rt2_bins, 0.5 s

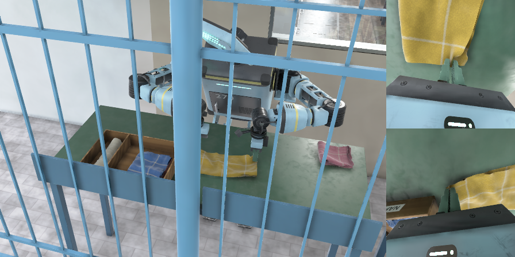R 467 -105 40, 1 0 -100, -7 100 0, 2. L 461 165 35, 1 -1 -100, -100 -7 -1, 7. Base. Camera 1874 280 1170, -79 -22 -58, -27 96 0

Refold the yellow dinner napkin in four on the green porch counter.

0 121 126 120 130 130 132 255 119 126 121 128 129 131 240 128 128 128
